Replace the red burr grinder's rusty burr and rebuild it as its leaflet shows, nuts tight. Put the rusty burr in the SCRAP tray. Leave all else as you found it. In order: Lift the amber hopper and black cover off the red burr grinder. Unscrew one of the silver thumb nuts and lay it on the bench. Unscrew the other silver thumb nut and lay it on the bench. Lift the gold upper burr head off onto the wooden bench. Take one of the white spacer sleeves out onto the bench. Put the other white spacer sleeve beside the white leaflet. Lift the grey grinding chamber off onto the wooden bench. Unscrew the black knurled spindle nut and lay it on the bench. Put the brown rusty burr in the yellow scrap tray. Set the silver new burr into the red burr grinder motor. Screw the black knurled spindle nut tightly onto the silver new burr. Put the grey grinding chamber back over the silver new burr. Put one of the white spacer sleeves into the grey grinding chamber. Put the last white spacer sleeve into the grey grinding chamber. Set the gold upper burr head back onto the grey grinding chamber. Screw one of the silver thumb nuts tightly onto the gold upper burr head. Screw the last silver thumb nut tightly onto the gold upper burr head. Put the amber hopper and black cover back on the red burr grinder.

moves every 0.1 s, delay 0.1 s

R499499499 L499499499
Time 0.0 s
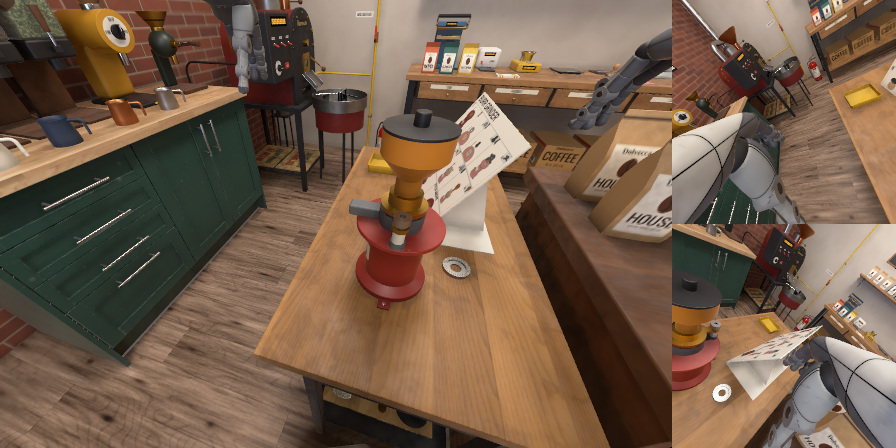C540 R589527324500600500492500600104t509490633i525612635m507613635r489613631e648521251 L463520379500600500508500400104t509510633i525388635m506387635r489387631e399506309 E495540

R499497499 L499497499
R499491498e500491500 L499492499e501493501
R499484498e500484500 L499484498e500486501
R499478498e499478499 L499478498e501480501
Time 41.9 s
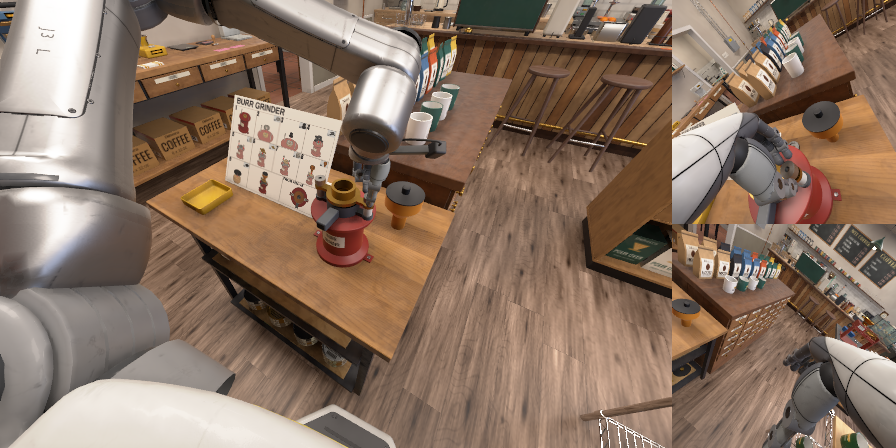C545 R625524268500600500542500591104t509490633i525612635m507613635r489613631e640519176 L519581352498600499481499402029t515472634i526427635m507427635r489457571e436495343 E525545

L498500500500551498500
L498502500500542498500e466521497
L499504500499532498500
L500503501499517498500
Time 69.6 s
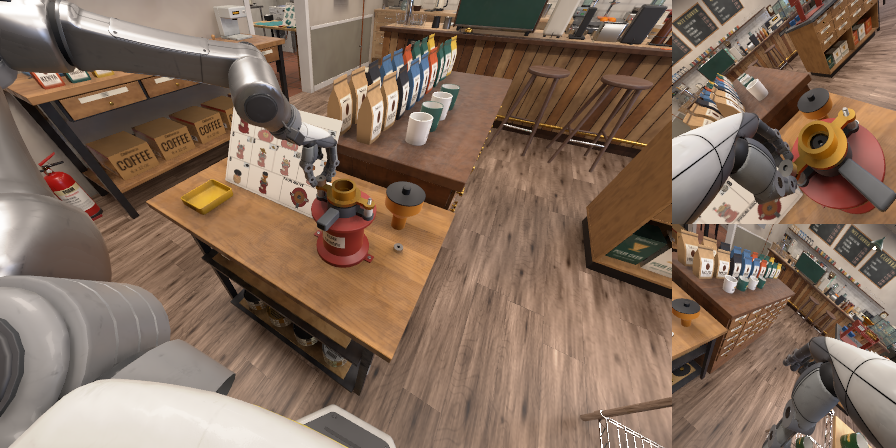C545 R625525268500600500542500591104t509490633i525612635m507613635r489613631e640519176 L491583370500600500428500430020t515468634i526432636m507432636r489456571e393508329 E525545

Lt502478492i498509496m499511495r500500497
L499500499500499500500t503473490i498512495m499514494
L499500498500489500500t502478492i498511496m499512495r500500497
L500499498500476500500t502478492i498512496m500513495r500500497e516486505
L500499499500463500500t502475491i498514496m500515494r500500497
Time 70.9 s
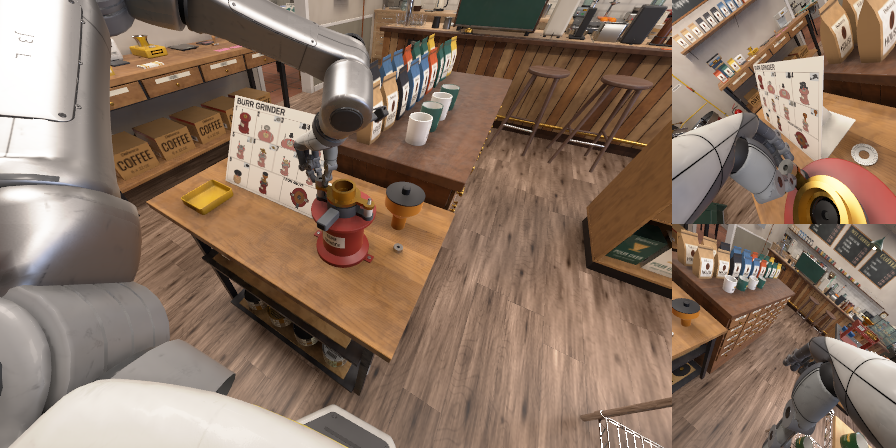C545 R625525268500600500542500591104t509490633i525612635m507613635r489613631e640519176 L491583371501600500572499430016t516466634i526434635m508433635r489455561e432496342 E525545

L500499501499442501500t503467486
L500500501500443501500t503468486e520516511
L499500501500443500500t503467486
L499499501500443499500t503468486e501517508
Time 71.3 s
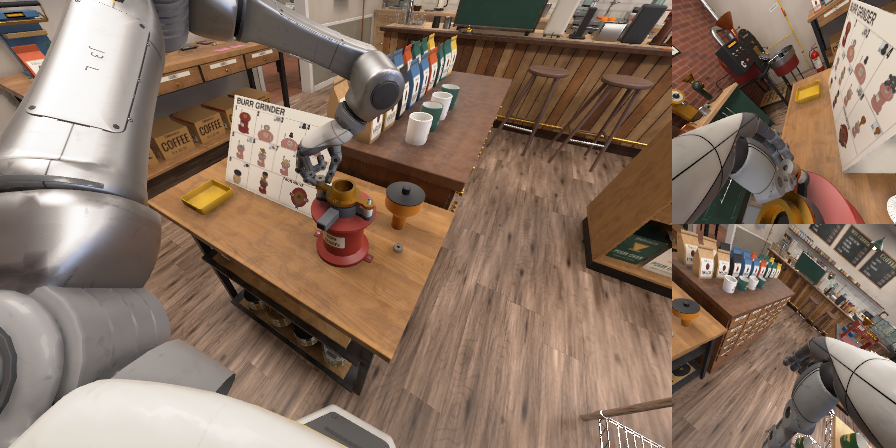C545 R625525268500600500542500591104t509490633i525612635m507613635r489613631e640519176 L491583370500600500598500520016t516466634i526433635m508433635r489453560e444503348 E525545

L498499501500443499500t503468486
L498499501500442499500t503468486
L498499501500442499500t504468486e477511502
L498499500500442499500t504468486
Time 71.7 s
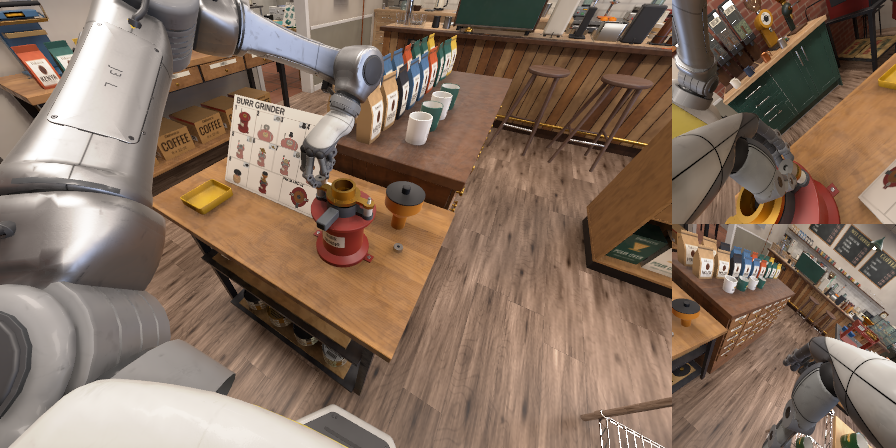C545 R625524268500600500542500591104t509490633i525612635m507613635r489613631e640519176 L491583371500600501557500582016t516466634i526434635m508433635r489453560e440507350 E525545

L498499500500442499500t504468486
L497499500500442499500t504468486e457501489
L497499500500442498500t504468486
L497499500500443498500t504468486e448505481
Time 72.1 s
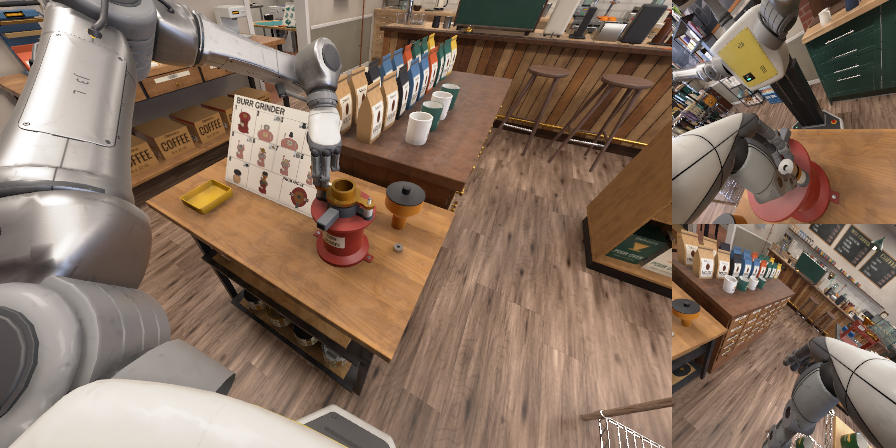C545 R625524268500600500542500591104t509490633i525612635m507613635r489613631e640519176 L491583371498600501474499597016t516466634i526434635m508433635r489453560e425508347 E525545

L497499499500442498500t504468486
L498500499500441499500t504467486e452503474
L498501499500441500500t504468486e458501473
L498499498501448500500t504468486e468499476
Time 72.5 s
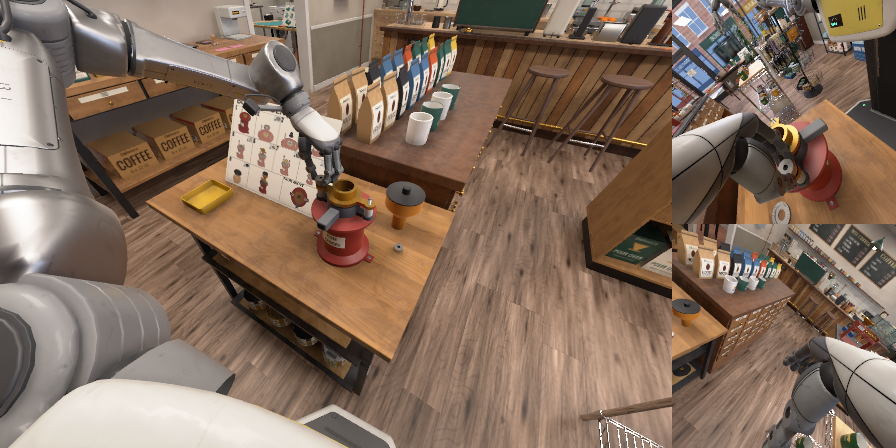C545 R625524268500600500542500591104t509490633i525612635m507613635r489613631e640519176 L491583371499600500410499543016t516466634i526434635m508433635r489453560e403509337 E525545

L498499498501458499500t504468486
L499499499500474498500t504468486e490496490
L499499499500489499500t504468486
L499499499t504468486
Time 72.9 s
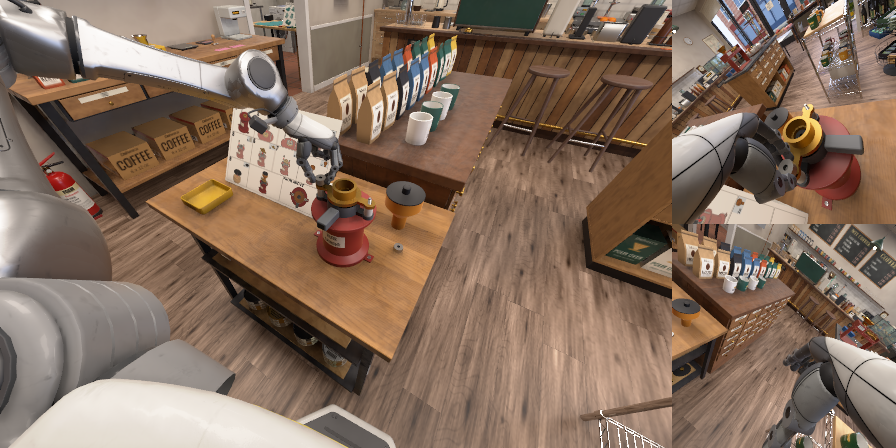C545 R625524268500600500542500591104t509490633i525612635m507613635r489613631e640519176 L491583371500600500401500483016t516466634i526434635m508433635r489453560e394508329 E525545

Lt504468486
Lt504472489i497514495m498515493
Lt502486496i499507498m499508497
L499499499500501500500t500501500i500501500m501500500
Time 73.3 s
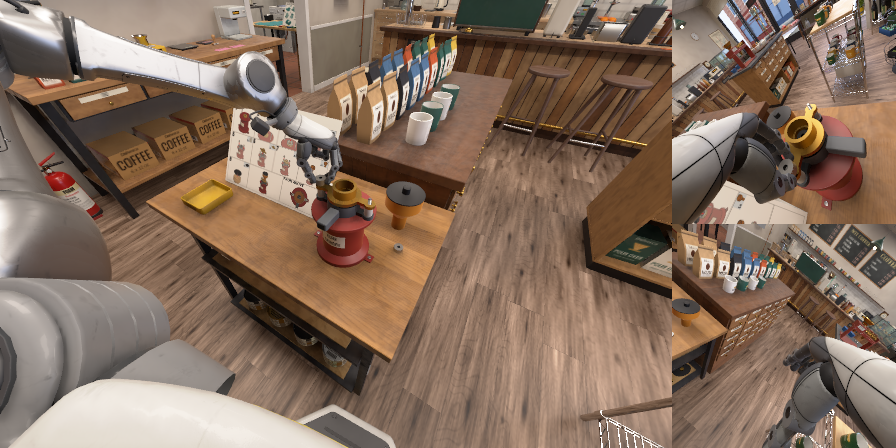C545 R625525268500600500542500591104t509490633i525612635m507613635r489613631e640519176 L491583371500600500402500481016t516466634i526433635m508433635r489453560e394507329 E525545

Li500499500m501500500
Lm500499500
L499498499501508500500t500500499i500499500
L499496499501521500500t500501500i500499500m500499500
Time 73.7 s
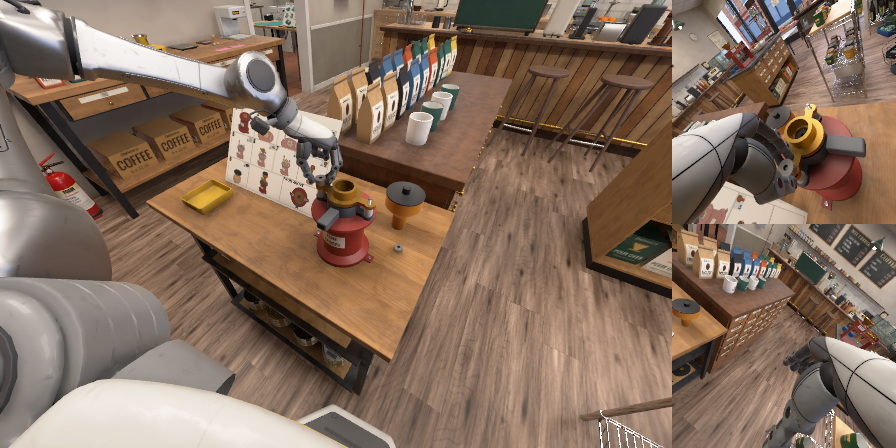C545 R625525268500600500542500591104t509490633i525612635m507613635r489613631e640519176 L491582371500600500401500487021t515468634i527431636m508430636r489453560e394508330 E525545

L499496500500536500500t499504499i500495499m500495499r500501501
L499497500499548500500t499504500i499495499m499495499r500502505
L500498500499555500500m499497499r500503507
L501498500500558500500t500501501i499499501m499500500r500502507
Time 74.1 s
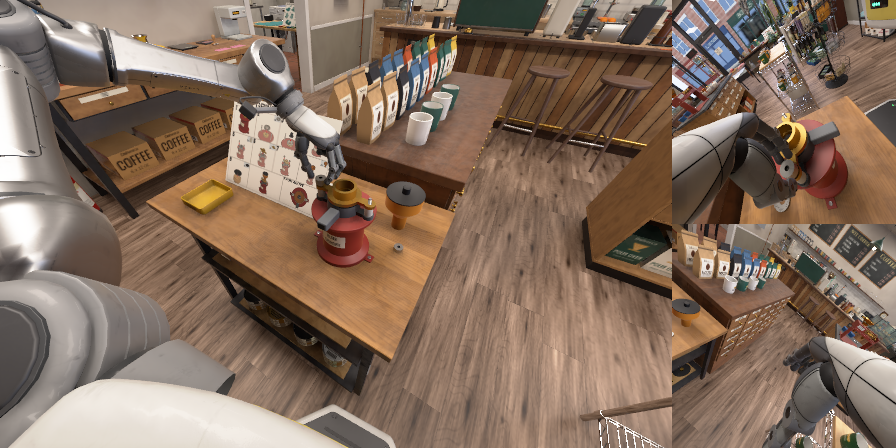C545 R625524268500600500542500591104t509490633i525612635m507613635r489613631e640519176 L491581371500600500409500541029t515472633i526427635m508426635r489455563e399513336 E525545

L501499500500558501500t500500501i500501501r500501506e550506529
L500500499500557501500
L501499499500557501500m500501500
L501499499501557502500r500500501e551500517
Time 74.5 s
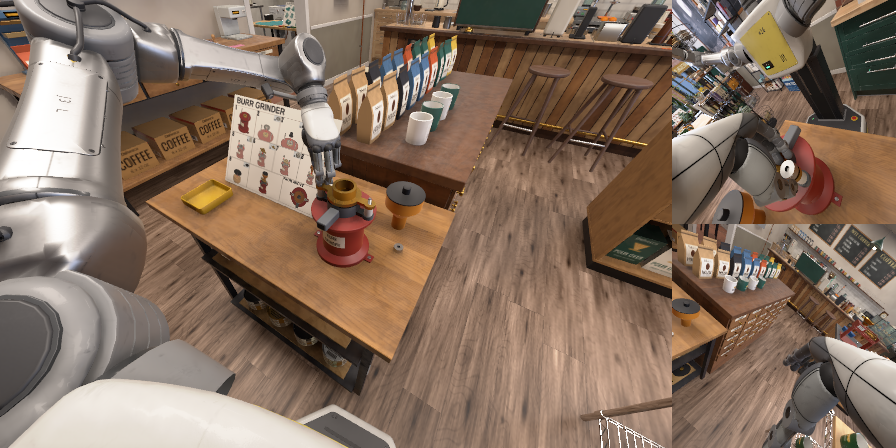C545 R625524268500600500542500591104t509490633i525612635m507613635r489613631e640519176 L491581371502600500473500596029t515472634i526427636m507426635r489456571e417516347 E525545

L500499499501557502500
L500499499501557502500e541490506
L500500499501557502500e539477499
L500499499501557502500e533469493
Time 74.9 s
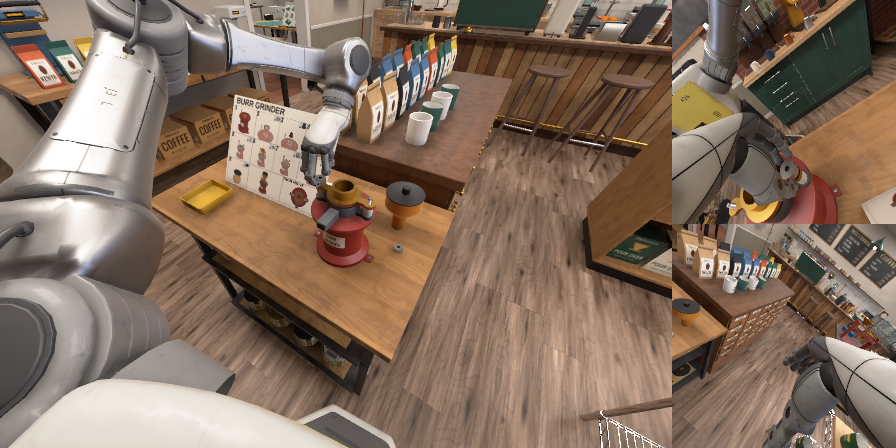C545 R625525268500600500542500591104t509490633i525612635m507613635r489613631e640519176 L491581371502600499556499583029t515472634i526427636m507427635r489456571e434515351 E525545

L500498499502557502500e523470490
L499498499502557501500e514470487
L498498499501558501500
L498498499501558501500e491481489
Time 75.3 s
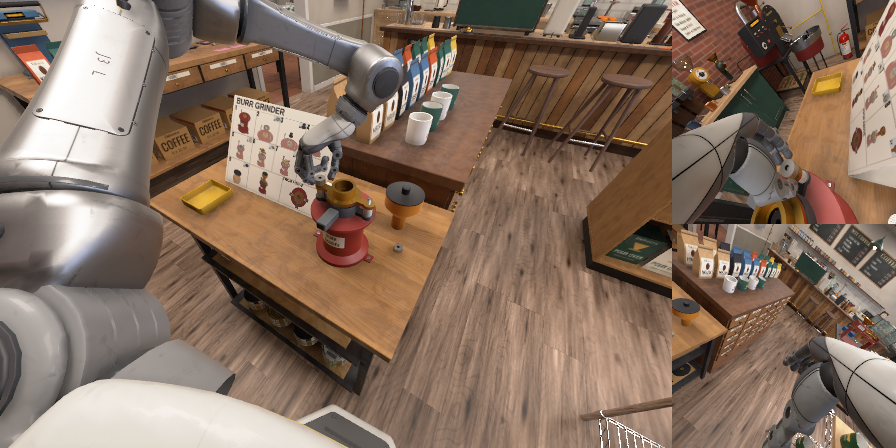C545 R625525268500600500542500591104t509490633i525612635m507613635r489613631e640519176 L491581370501600499599499511029t515472634i526427636m507427635r489456571e443502347 E525545

L499499500502557500500
L498499500501557500500
L498498499501557499500
L498498499501557499500
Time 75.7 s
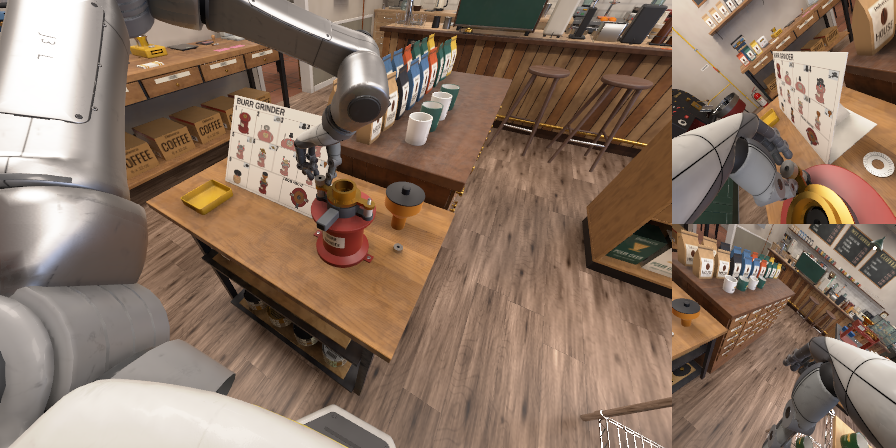C545 R625525268500600500542500591104t509490633i525612635m507613635r489613631e640519176 L491581370500600498565499424029t515472634i526427636m507427635r489456571e429496342 E525545

L498498499501558499500
L498499500501557499500
L498499500501556498500e443517479
L498499499500556498500
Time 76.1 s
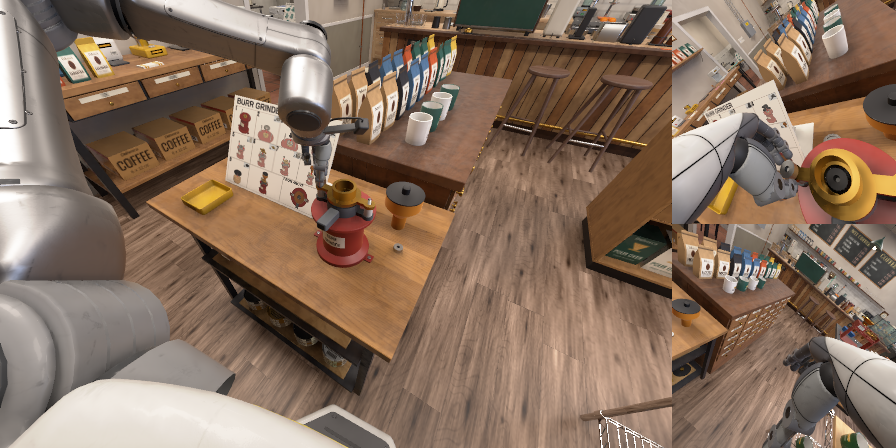C545 R625525268500600500542500591104t509490633i525612635m507613635r489613631e640519176 L491582370498600499484499401029t515472634i526427636m507427635r489456571e406501334 E525545

L498500499500551498500
L498503500500541497500
L499504501501527497500
L500502501501512498500
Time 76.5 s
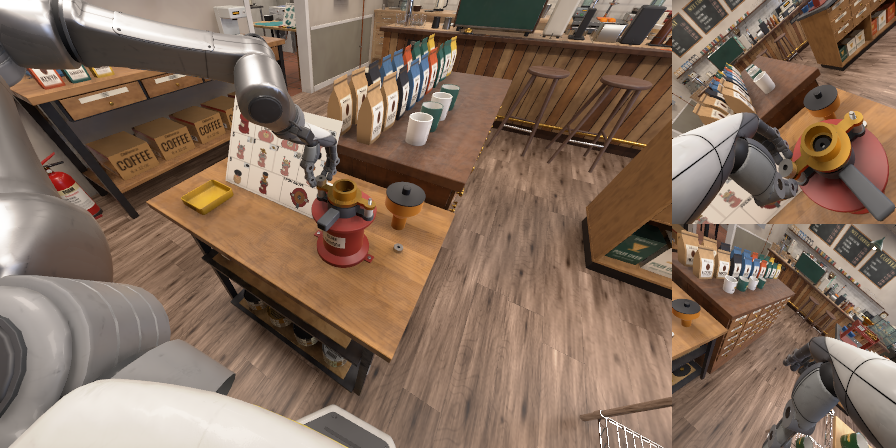C545 R625525268500600500542500591104t509490633i525612635m507613635r489613631e641519176 L491583370498600499433498426029t515472634i526427636m507427635r489456571e395507330 E525545

L500500500500503498500
hold
hold
hold
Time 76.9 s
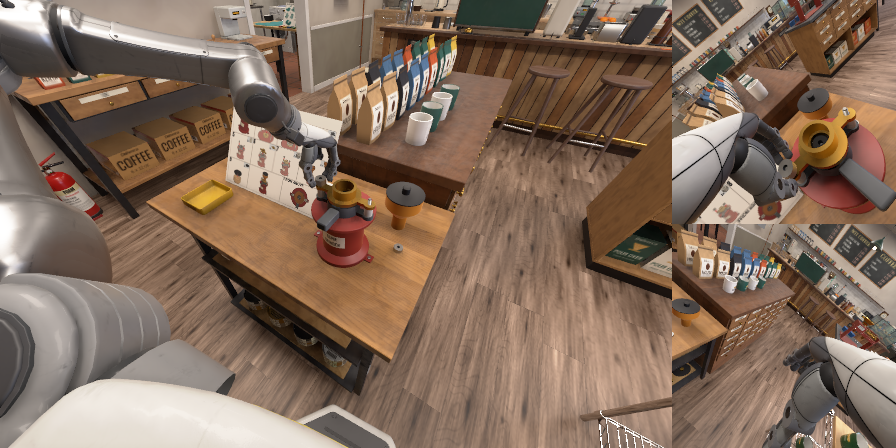C545 R625525268500600500542500591104t509490633i525612635m507613635r489613631e640519176 L491583371500600500428500431029t515472634i526427636m507427635r489456571e392509329 E525545

L499499499t501496500i500505500m500503500
Lt501494500i500506500m500505500
Li500506500m500505500
Lt501495500i500502500m500505500
Lt501494498i499505498m500502499
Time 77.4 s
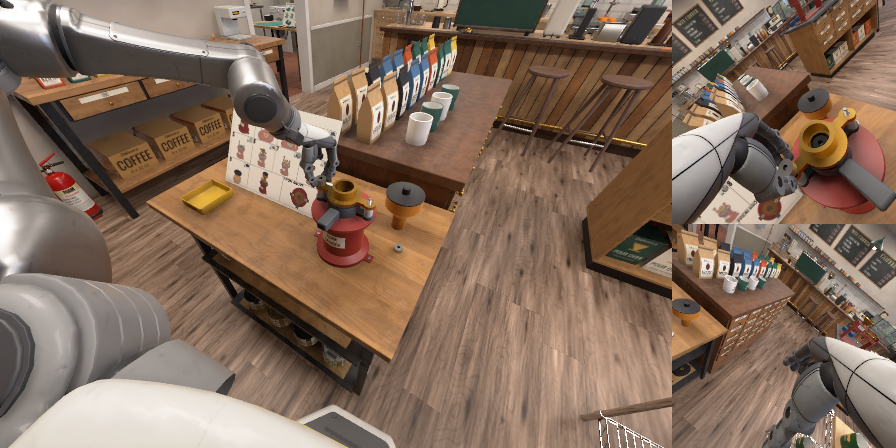C545 R625525268500600500542500591104t509490633i525612635m507613635r489613631e640519176 L491583370500600500428500431020t515468635i526432636m507431635r489456571e392510329 E525545

Lt502481493i498511496m499508496r500500498
Lt503470488i497516494m499513493r500500497
Lt503470488m499513494r500500497
L500499499500493500500t503471488i497516494r500500497
L500499499500479501500t503470488m499513494r500500497e515487505
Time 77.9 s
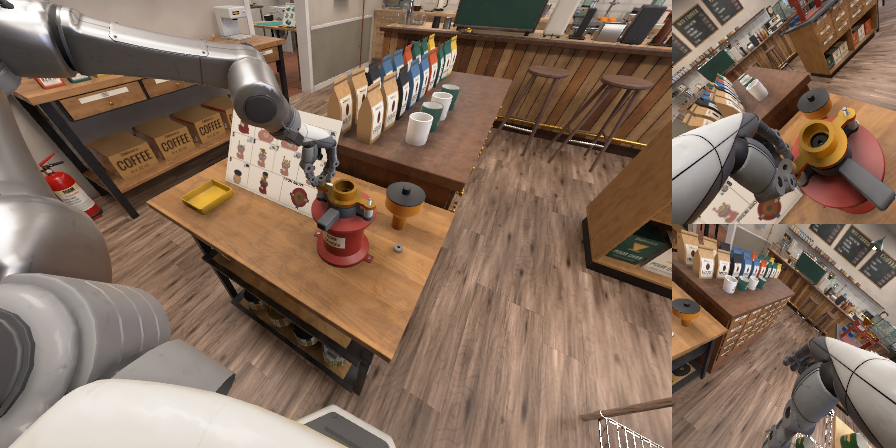C545 R625525268500600500542500591104t509490633i525612635m507613635r489613631e640519176 L491583370500600500428500431017t516466634i526433635m507433634r489456568e392510329 E525545

L500499499500465501500t503469487i497518494m500514494r500500497
L501499499500454500500t503468486i497518493r500500497
L501499499500447500500t503468486r500499497e549479521
L501499499500443501500t503467486r500499497
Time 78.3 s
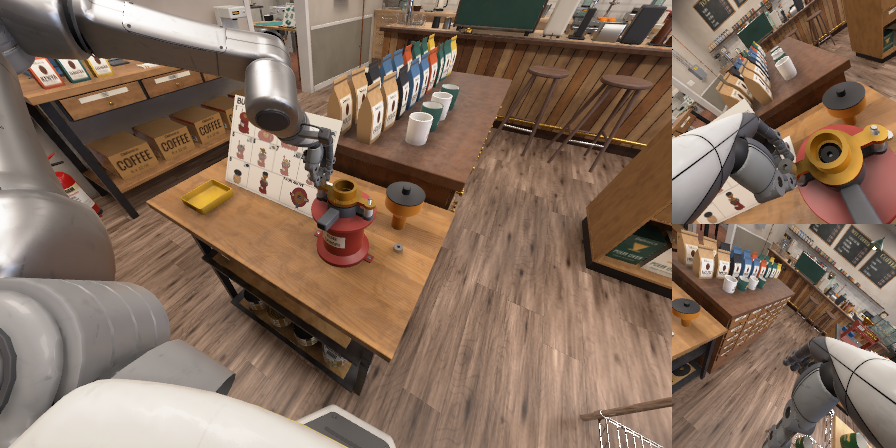C545 R625525268500600500542500591104t509490633i525612635m507613635r489613631e640519176 L491583370501600499468499405016t516465634i527433635m507433634r489456565e401503332 E525545

L501499500501442502500t503467486m499515494e564484522
L501499500501442502500t503467486r500499498
L501499500500442502500t503467486i496517494
L500499500500442501500t503467486r500499499e549504515
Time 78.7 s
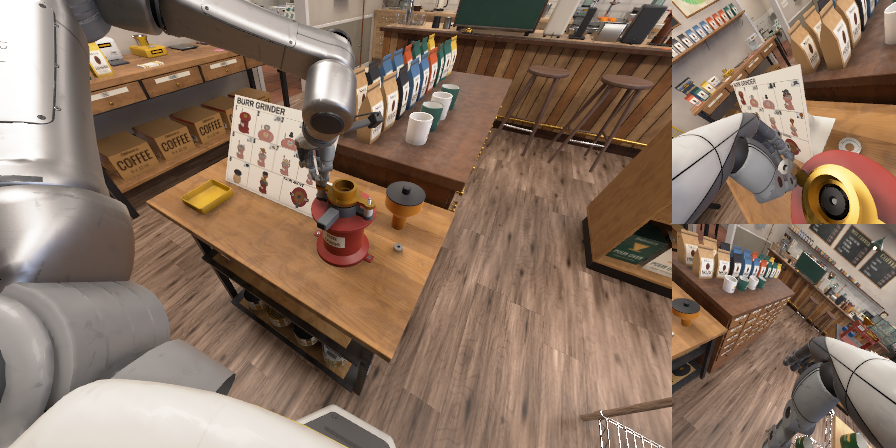C545 R625524268500600500542500591104t509490633i525612635m507613635r489613631e640519176 L491583371501600500561499420016t516466634i527434635m508433635r489455561e430497343 E525545

L500499500500443501500t503467486r500499499
L500499501499443501500t503467485
L499499501499443500500t503467486e521516511
L499499501500443500500t503467486m498515493
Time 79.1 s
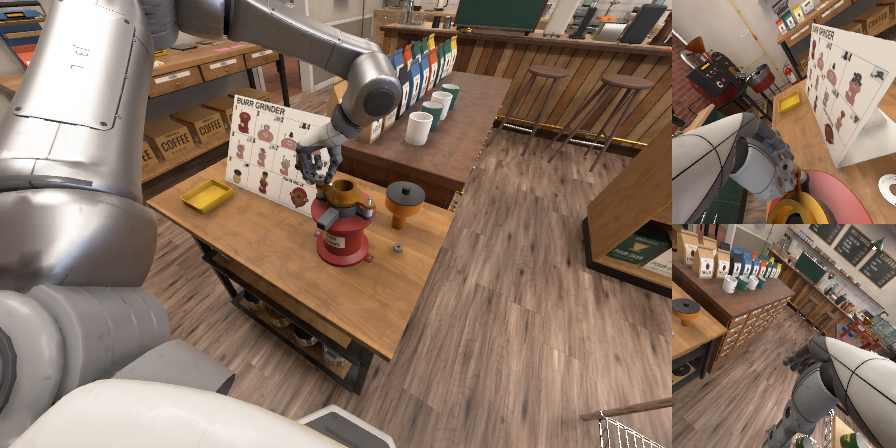C545 R625524268500600500542500591104t509490633i525612635m507613635r489613631e640519176 L491583370500600500600500494016t516465634i526433636m507433635r489454560e442502347 E525545

L499499501500442500500t503468486
L498499500500442500500t503468486e495516507
L498499500500443500500t503468486i497519493
L498499500500443499500t503468486
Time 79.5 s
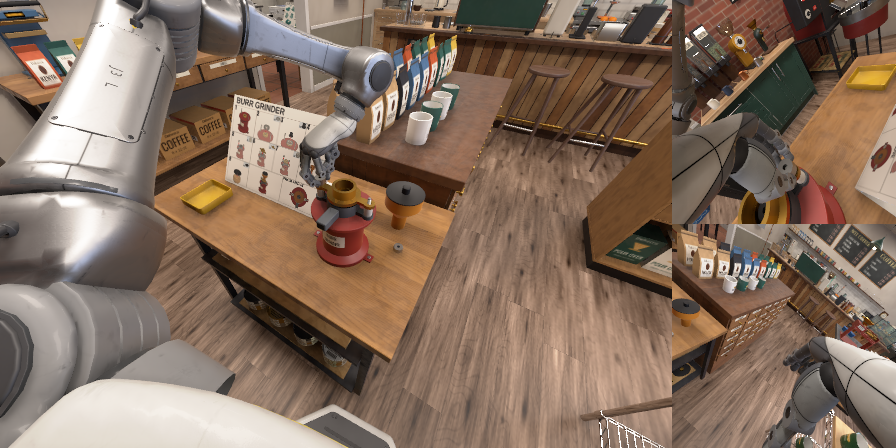C545 R625524268500600500542500591104t509490633i525612635m507613635r489613631e640519176 L491583371500600500576500565016t516465634i526433636m506433635r489454560e442507350 E525545

L497499500500442498500t502468486e469508498
L497499499500442499500t502468486
L497499499500442499500t502468486
L497499499500442498500t502468486i495518493
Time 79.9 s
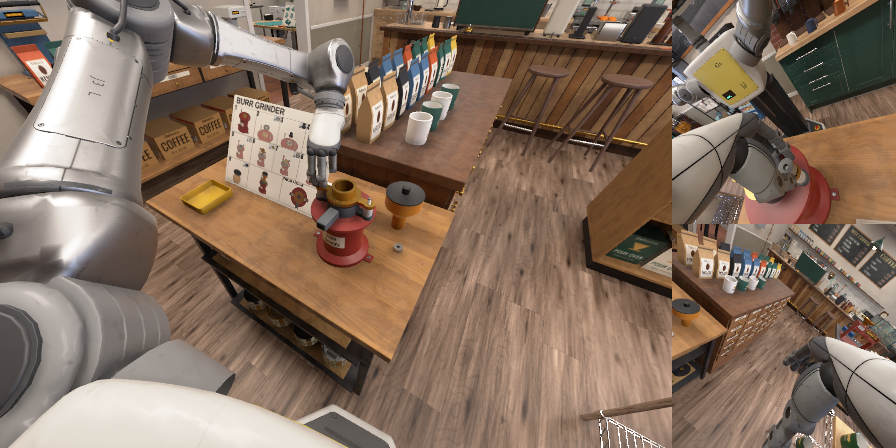C545 R625525268500600500542500591104t509490633i525612635m507613635r489613631e640519176 L491583371499600501500499600015t516465634i528434636m505434634r489454560e429510349 E525545

L497499499500443498500t502468486m501513494e452497480
L497499499500443499500t502468486
L498500498500441499500t502468486
L498499498500442499500t502468486e457499472
